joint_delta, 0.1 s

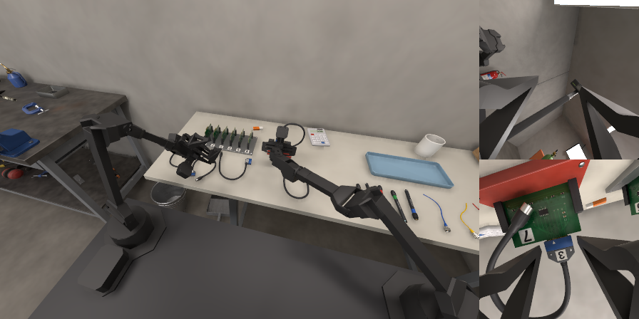R joints 54 63 37 -77 51 90, 602 12 86, 96 3 -28, -3 100 1, 48. L joints 18 13 129 110 121 109, 289 223 267, -32 -75 58, -19 65 74, 55. Camera -128 21 659, 69 18 -71, 26 -97 0

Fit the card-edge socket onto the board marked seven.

R517439591478504547500
